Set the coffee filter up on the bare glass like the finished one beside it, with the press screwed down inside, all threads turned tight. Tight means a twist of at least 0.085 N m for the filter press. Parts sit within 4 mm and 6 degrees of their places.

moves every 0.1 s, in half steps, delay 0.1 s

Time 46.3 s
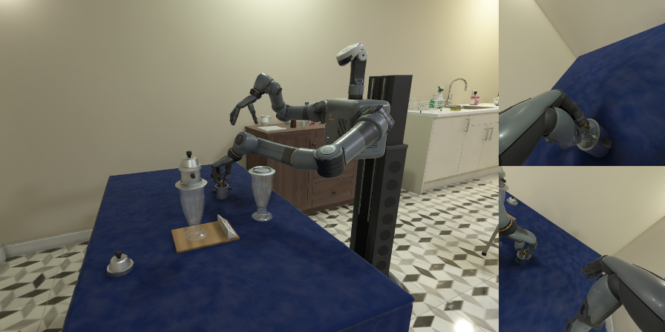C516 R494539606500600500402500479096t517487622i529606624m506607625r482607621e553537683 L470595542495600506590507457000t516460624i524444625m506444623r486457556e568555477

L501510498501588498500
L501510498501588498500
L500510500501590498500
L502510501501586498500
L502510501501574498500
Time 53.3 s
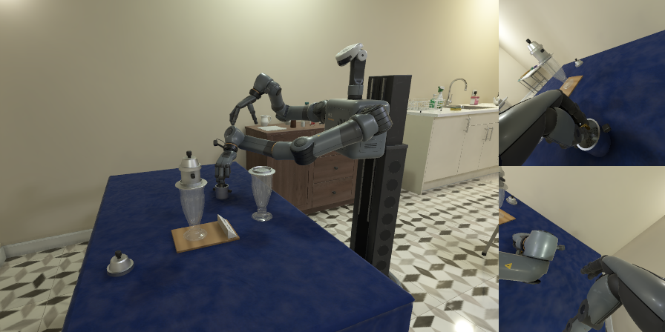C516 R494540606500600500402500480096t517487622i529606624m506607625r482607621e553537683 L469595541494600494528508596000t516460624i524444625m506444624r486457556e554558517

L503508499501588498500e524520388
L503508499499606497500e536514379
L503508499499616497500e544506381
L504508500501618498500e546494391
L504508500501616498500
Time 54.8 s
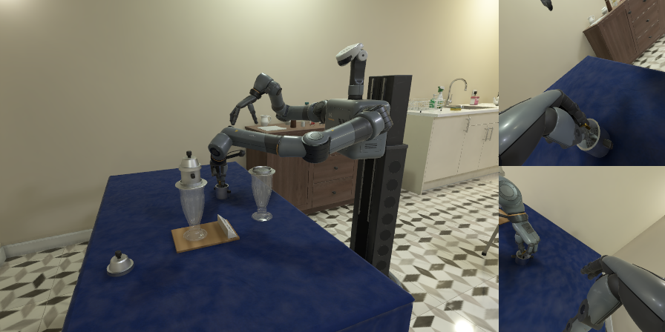C516 R494540606500600500402500480096t517487622i529606623m506607625r482607621e553537683 L470595542502600508523507403000t517460624i524444625m506445624r486457556e558547489

L505506503501542498500
L505506503500518500500
L504506502500506500500
Lt507463480
hold
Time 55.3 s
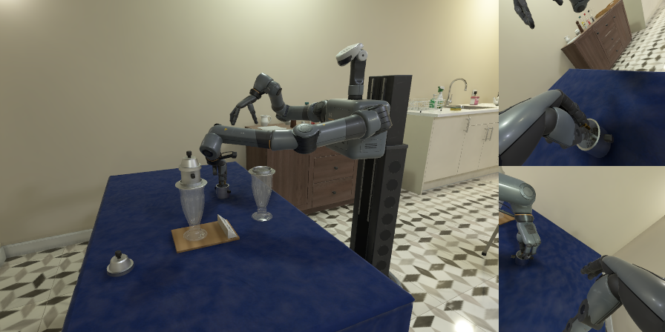C516 R494539606500600500402500480096t517487622i529606624m506607625r482607621e553537683 L470595542504600507498507400000t517460624i524444625m506445624r486457556e551542504

hold
L500498500500494500500
L501492498500482500500
L499492497500460500500
L499494497500440500500e541522411
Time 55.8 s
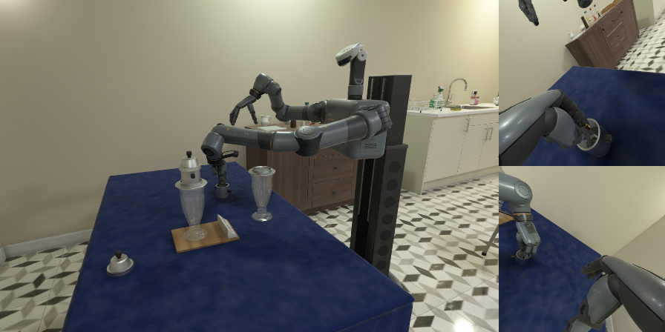C516 R494540606500600500402500480096t517487622i529606624m506607625r482607621e553537683 L470594542503600507514506401000t516460624i524444625m506445624r486457556e554545494

L503496499502430501500
L502498501502422501500
L501500503502418501500
L503498504502416501500e536526463
L503498504502416501500
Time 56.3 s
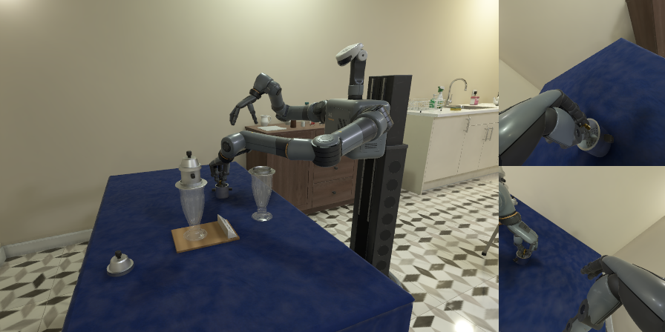C516 R494540606500600500402500480096t517487622i529606624m506607625r482607621e553537683 L470594541499600507572506431000t516460624i524444625m506445624r486457556e564548478

L501498503502412501500
L499500502500402500500
L499500502498392499500
L497500501497386501500
L497500501497388501500
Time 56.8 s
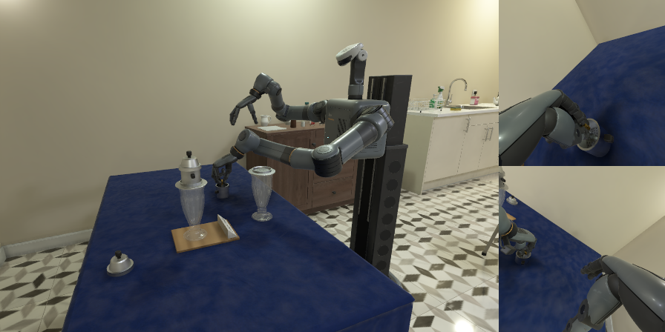C516 R494540606500600500402500480096t517487622i529606624m506607625r482607621e553537683 L470594541493600503596506526000t516460624i524444625m506445624r486457556e564559485

L500498500497402501500e459506589
L502500501496422500500
L503508499
L501514498498502499500
L502512496501546498500
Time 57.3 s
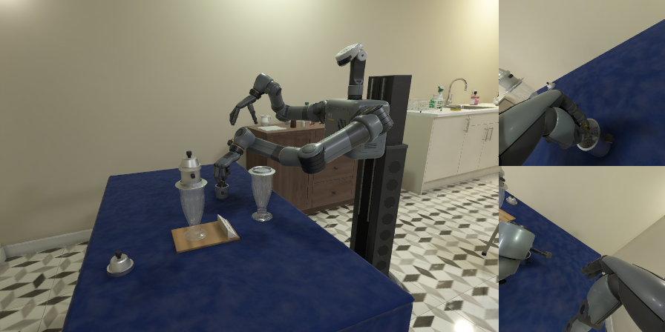C516 R494540606500600500402500480096t517487622i529606624m506607625r482607621e553537683 L470595542492600497570508571000t516460624i524444625m506444624r486457556e558560500

L503508499499582497500e532496420
L503508499499602497500e538486409
L502508496501610498500e538480418
L502508496501608498500e530474437
L501508498501602498500
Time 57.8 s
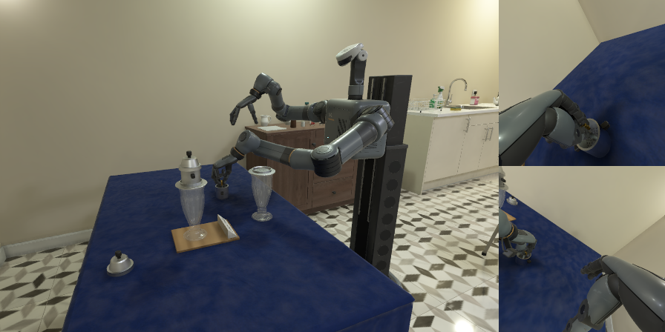C516 R494539606500600500402500480096t517487622i529606623m506607625r482607621e553537683 L470595542493600504599507487000t516460624i524444625m506444624r486457556e567556479

L501508498501596498500
L500508496501590498500
L499508497501586498500
L499508497501584498500
L501508498501586498500
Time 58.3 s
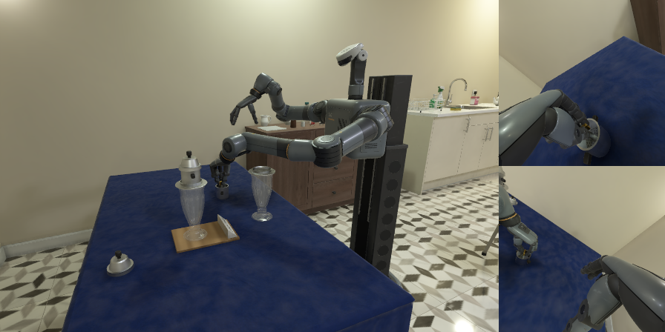C516 R494539606500600500402500480096t517487622i529606623m506607625r482607621e553537683 L470595542499600507562506422000t516460624i524444625m506445624r486457556e565549478

L500508500501582498500t507464481
L501508503501572498500
L504508502501560498500
L504502502501536498500
L503494504501506498500
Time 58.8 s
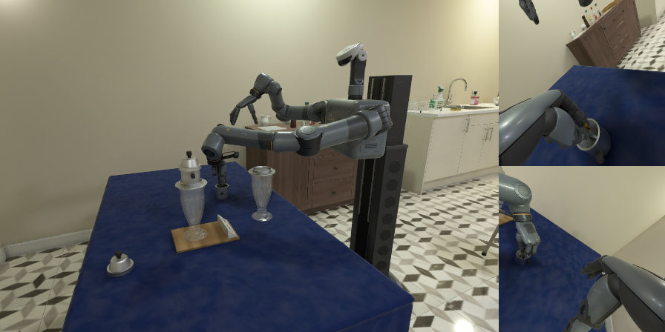C516 R494540606500600500402500480096t517487622i529606623m506607625r482607621e553537683 L470595542503600507503507400000t516460624i524444625m506445624r486457556e553544499

L502490501500472500500
L501492498500444500500
L502496496500432500500e547518409
L501498498500424500500
L501498503502418501500
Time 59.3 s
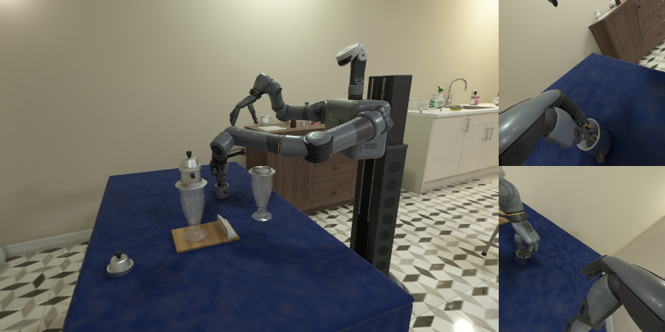C516 R494539605500600500402500479096t517487622i529606624m506607625r482607621e553537683 L470594541501600507549506413000t516460624i524444625m506445624r486457556e561547482

L503500506502418501500e538520455
L504498505502416501500
L503498504502414501500e518536496
L499498502499406502500
L499500502499394502500
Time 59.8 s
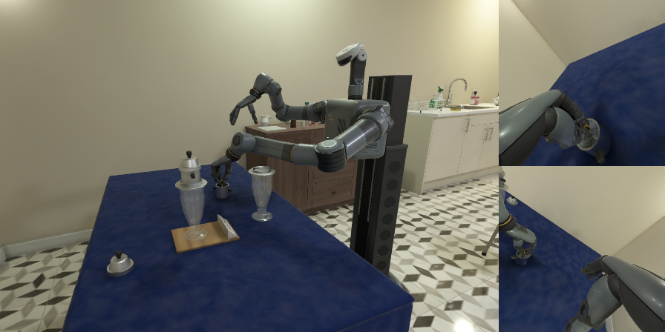C516 R494539606500600500402500480096t517487622i529606624m506607625r482607621e553536683 L470594541495600505597506477000t516460624i524444625m506445624r486457556e568554477

L497500501499386502500e471530562
L497500501498384499500
L497498501498396499500
L500498500497414501500
L503506499497450501500e480498550
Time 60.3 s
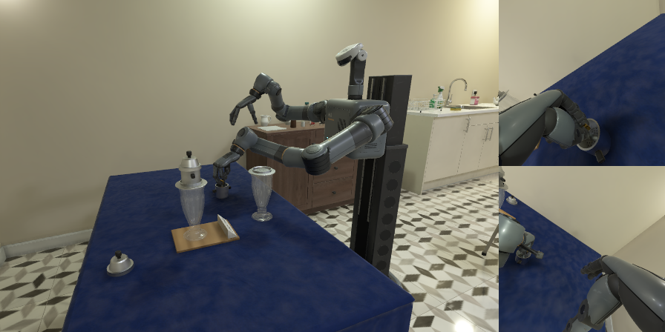C516 R494540606500600500402500480096t517487622i529606624m506607625r482607621e553537683 L470594541492600499578507562000t516460624i524444625m506445624r486457556e560559493

L503512499498490499500
L502512496499534497500
L503508499499572497500
L502508496499598497500
L502508496499610497500e540482415
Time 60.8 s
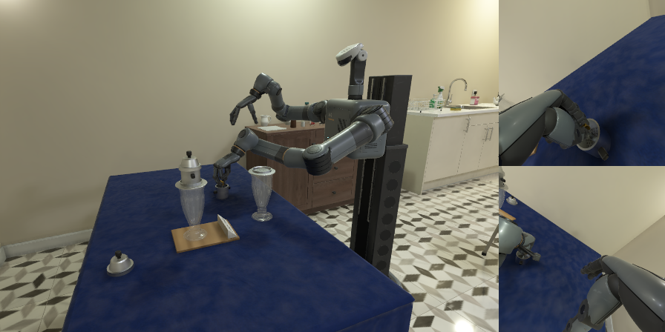C516 R494539606500600500402500480096t517487622i529606624m506607625r482607621e553537683 L470595542492600501594507533000t516460624i524444625m506445624r486457556e563559487

L502508496501608498500e532470429
L502508496501604498500
L502506496501598498500
L500508496501590498500
L498508495501584498500
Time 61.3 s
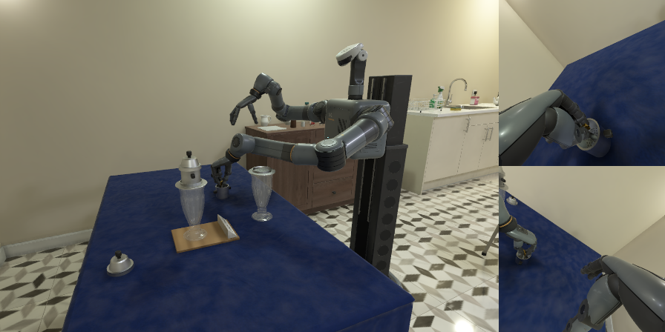C516 R494539606500600500402500480096t517487622i529606624m506607625r482607621e553537683 L470595542496600506586506449000t516460624i524444625m506444624r486457556e567551476

L498508495501584498500
L499508497501588498500
L500508500501586498500
L499508502501574498500
L501508503501562498500
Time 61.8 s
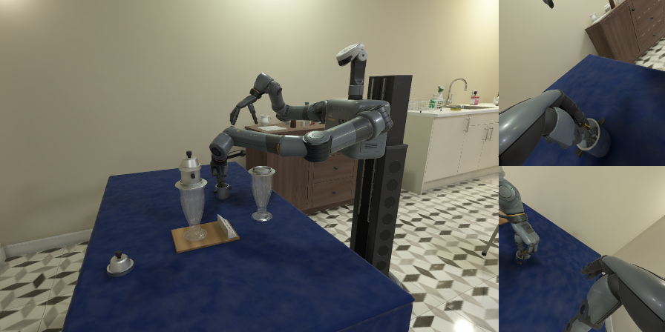C516 R494539606500600500402500480096t517487622i529606624m506607625r482607621e553537683 L470595541502600507519507402000t517460624i524444625m506445624r486457556e556545492

L504506502501548498500
hold
L504508502501508498500
hold
hold
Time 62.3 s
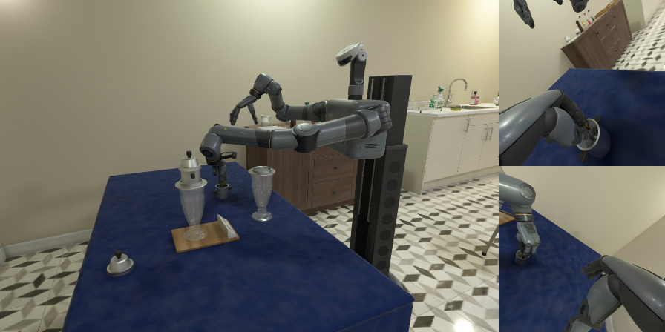C516 R494539606500600500402500480096t517487622i529606624m506607625r482607621e553537683 L470595541504600507498507400000t516460624i524444625m506445624r486457556e551542503

hold
L501498503501494498500
L501492503500484500500
L500492500500462500500
L501494498500440500500
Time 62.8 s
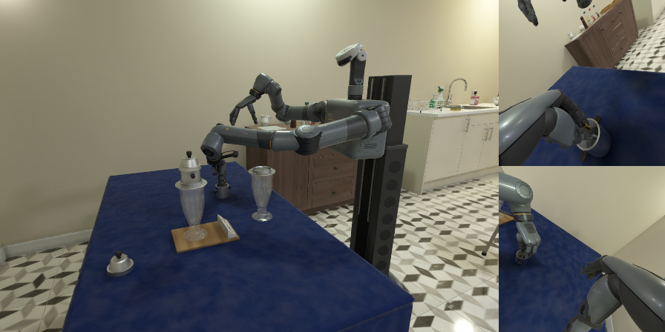C516 R494540606500600500402500480096t517487622i529606624m506607625r482607621e553537683 L470594542503600507513506401000t516460624i524444625m506445624r486457556e554544495

L503496499502430501500e548512408
L502498501502424501500
L502500501502420501500
L503500504502418501500e537526461
L503498506502418501500e529556488
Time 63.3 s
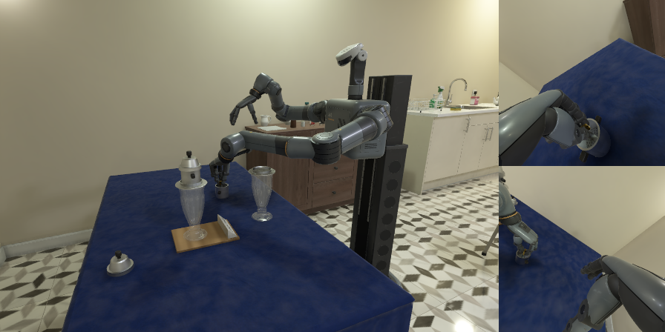C516 R494539606500600500402500480096t517487622i529606623m506607625r482607621e553537683 L470595541498600507576506435000t516460624i524444625m506445624r486457556e566548476

L501498503502412501500
L499498502500402500500
L498500504497394501500
L497500501497392501500
L498498499499398502500
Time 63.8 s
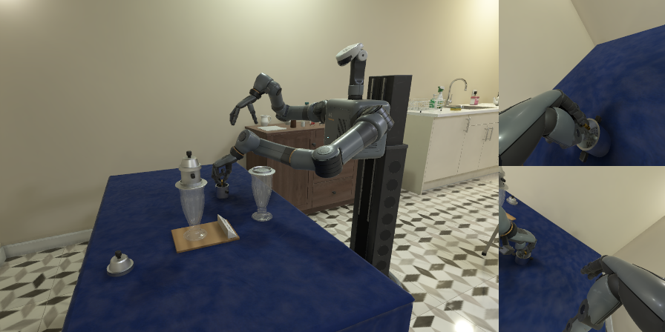C516 R494539606500600500402500480096t517487622i529606624m506607625r482607621e553537683 L470595542493600503599506511000t516460624i524444625m506445624r486457556e567558481

L500498500497412501500
L500502500498436499500t506464481
L500510500498474499500
L501514498498516499500
L503510499499556497500e521494445
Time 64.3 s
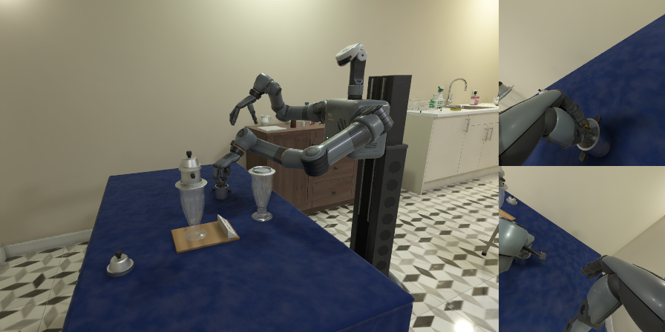C516 R494540606500600500402500480096t517487622i529606624m506607625r482607621e553537683 L469595542491600499580508560000t516460624i524444625m506444624r486457556e560562496

L504508497499584497500e531488426
L504508497499598497500e537484424
L502508496501604498500e531476435
L502508496501600498500e520470451
L502508496501594498500
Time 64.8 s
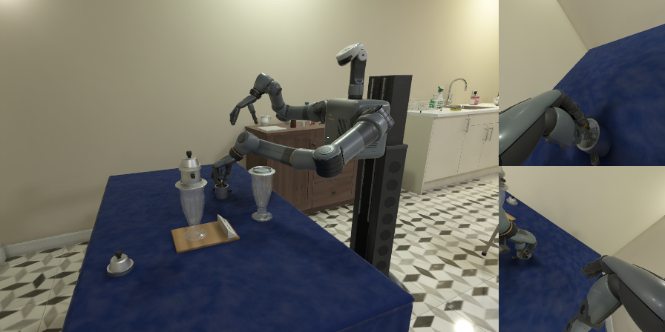C516 R494539606500600500402500480096t517487622i529606624m506607625r482607621e553537683 L470596542494600505596507473000t516460624i524444625m506444624r486457556e568556478

L500508496501590498500
L500508496501588498500
L500508496501588498500
L499508497501588498500
L500508500501586498500
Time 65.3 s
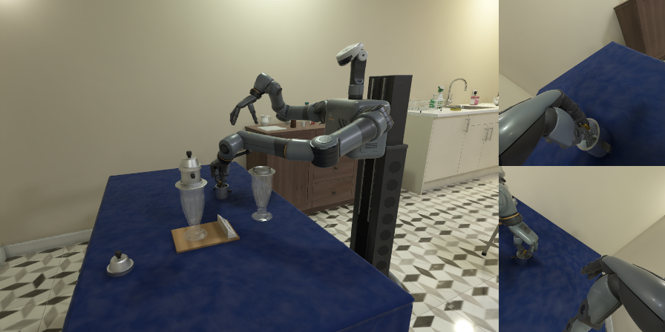C516 R494539606500600500402500480096t517487622i529606624m506607625r482607621e553537683 L470595542500600507552506415000t516460624i524444625m506444624r486457556e563549480

L502508501501576498500
L502508501501564498500
L504502502501540498500
L504494502501510498500
L502492501500476500500
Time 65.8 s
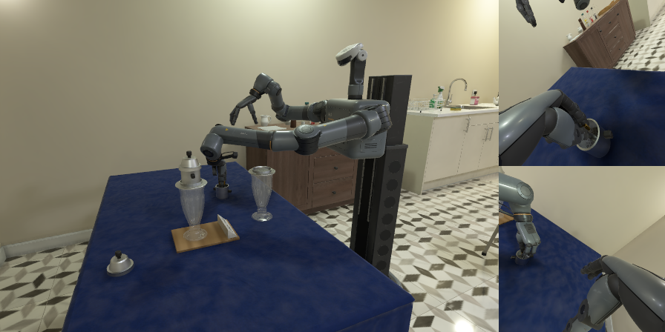C516 R494540606500600500402500480096t517487622i529606624m506607625r482607621e553537683 L470595542504600507502507400000t516460624i524444625m506444624r486457556e552543501

L501492498500448500500
L502496496500434500500e544520410
L500498500500424500500
L501500503502418501500
L504500505502416501500e543532455
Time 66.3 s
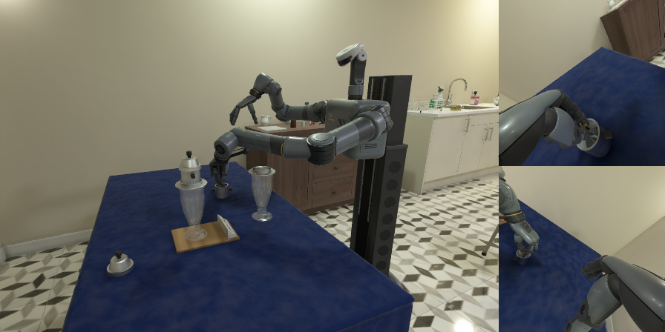C516 R494540606500600500402500480096t517487622i529606624m506607625r482607621e553537683 L470595541500600507554505416000t516460624i524444625m506444624r486457556e561547483

L504498505502414501500e536558483
L501496503502410501500
L499498502500402500500
L498500504497396501500
L499500502497392501500
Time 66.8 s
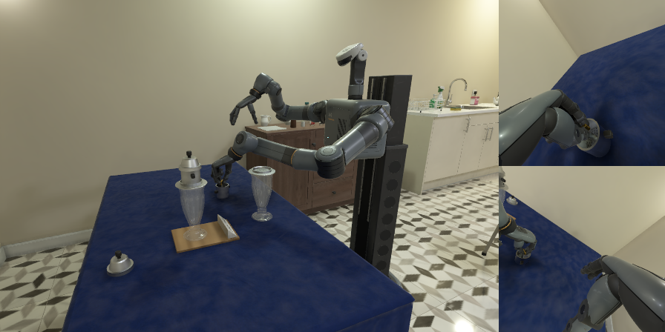C516 R494540606500600500402500480096t517487622i529606624m506607625r482607621e553537683 L470594541494600504600506497000t516460624i524444625m506444624r486457556e567560481

L498500499499394502500
L498498499497408501500
L500502500498430499500
L502510501
L500514500498502499500
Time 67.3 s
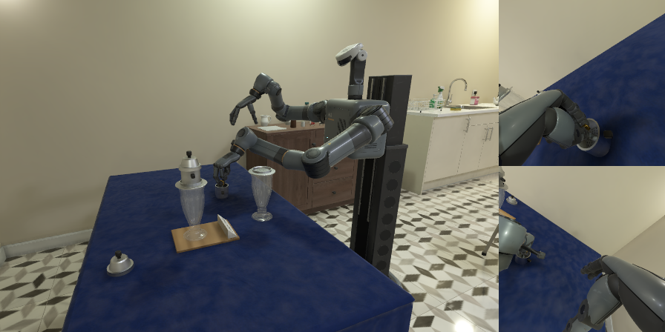C516 R494540606500600500402500480096t517487622i529606623m506607625r482607621e553537683 L470595541492600499578507562000t516460624i524444625m506444624r486457556e561563496

L501510498498536499500m500517490e513496464
L502508496499562497500e524494440
L502508496499576497500e529494434
L504508497499578497500e529490438
L502508496501568498500e522484451
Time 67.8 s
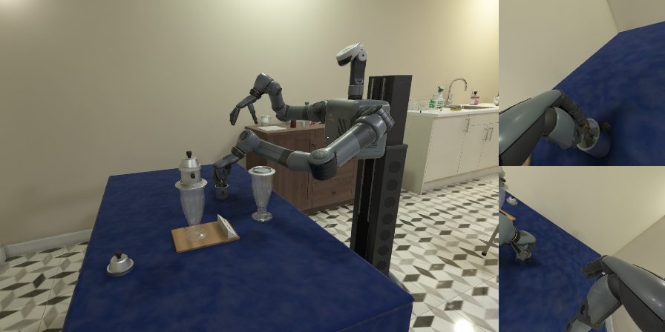C516 R494540606500600500402500480096t517487622i529606624m506607625r482607621e553537683 L470596542492600502598507520000t516460624i524444625m506444624r486457556e565562487

L501508498501554498500
L501506498500530500500
L501506498500510500500
hold
hold
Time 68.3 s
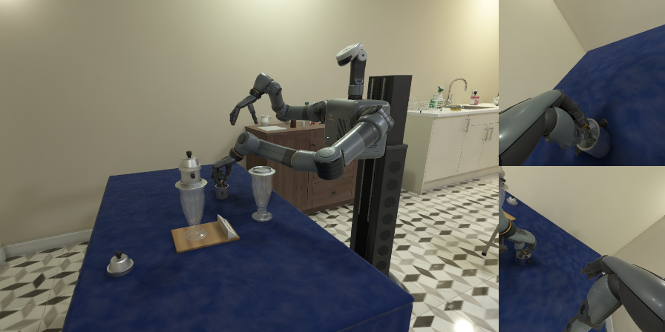C516 R494540606500600500402500480096t517487622i529606624m506607625r482607621e553537683 L470596542493600504599508488000t516460624i524444625m506445624r486457556e568559480

L501512498501528498500
L501516498499554497500
L500520496499570497500
L500524496500580496500
L500524496499586497500
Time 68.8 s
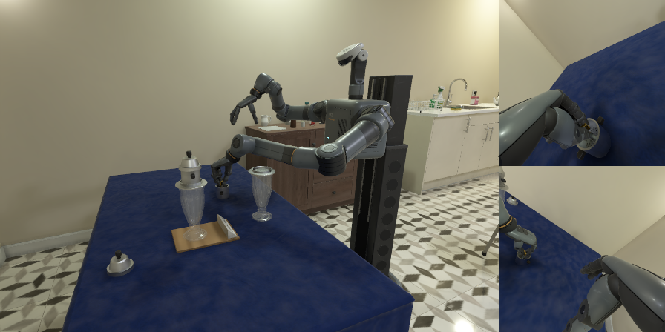C516 R495539606500600500402500480096t517487622i529606623m506607625r482607621e553537683 L470596542495600507586507449000t517460624i524443625m506445623r486457556e568555477

L500524496499586497500
L502524496499584497500i498526487
L503524499500578496500
L504524500500550496500m500514492
Lt505461478i498523490
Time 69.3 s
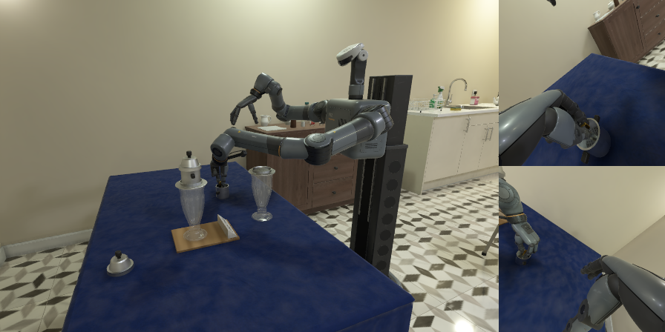C516 R494539606500600500402500480096t517487622i529606624m506607625r482607621e553537683 L470596542501600508528507404000t518460624i524442625m506447623r486457556e558548489

hold
hold
L504526500499506497500
L504530500499514497500
L504530500499528497500
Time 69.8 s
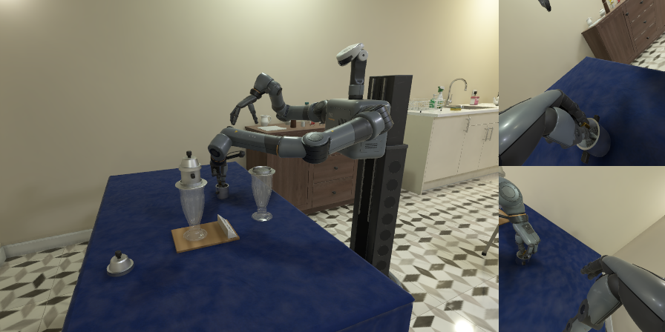C516 R495539606500600500402500480096t517487622i529606623m506607625r482607621e553537683 L470596542502600508526507404000t518459624i525441626m506446623r486457556e557548490

L503530499499540497500
L503530499497544496500
L505530498497538496500
L507530499499524497500
hold
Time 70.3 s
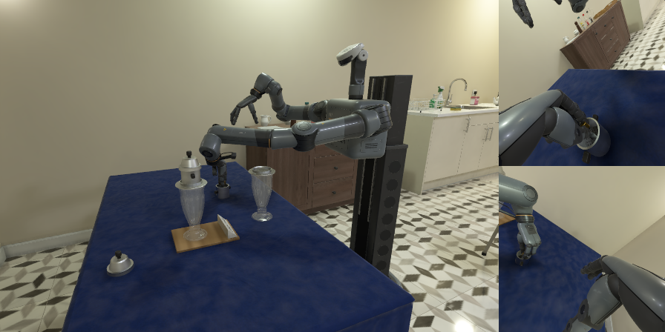C516 R495539606500600500402500480096t517487622i529606623m506607625r482607621e553537683 L470596542504600507494507400000t518459623i525441626m506447623r486457556e549540509

hold
hold
L505510498
L504488497
L502460496
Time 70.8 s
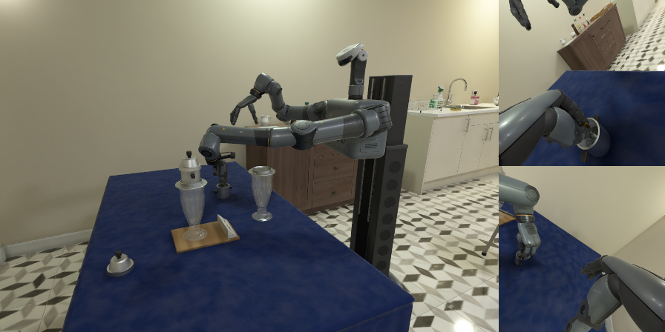C516 R494540606500600500402500480096t517487622i529606624m506607625r482607621e553537683 L471595542505600506493507400000t518459623i525441626m506445624r486457556e549540509

L505428496i498522490m500517490
L515406485
L524396472e516472433
L532398458e521470427
L538404448e527474430
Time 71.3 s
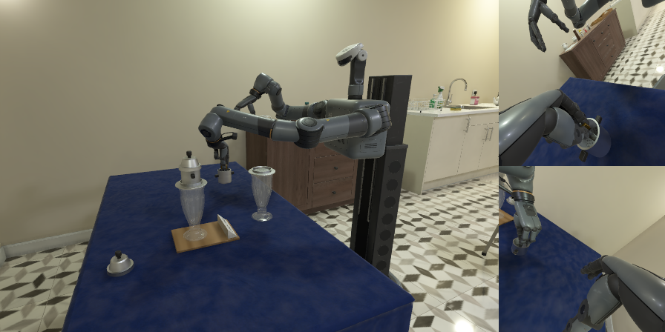C516 R494539606500600500402500480096t517487622i529606623m506607625r482607621e553537683 L475571536504600506492506400000t517459623i524442626m506444624r486457556e553534493

L546410441e530478432
L550414436e535480435
L555422432503500499500e540480435
L558430427
L563440422503502499500t507462478m500518489
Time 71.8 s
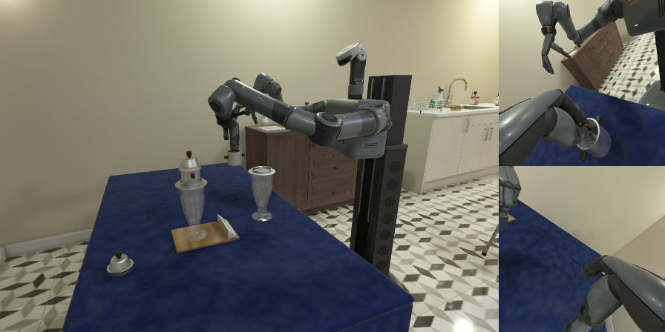C516 R494539606500600500402500479096t517487622i529606624m506607625r482607621e553536683 L490548518504600506493507400000t517459623i524442626m506444624r486457556e564529474

L567450418
L571466416
L570480417e565494444
L560494428e559496455
L548506444e549500468
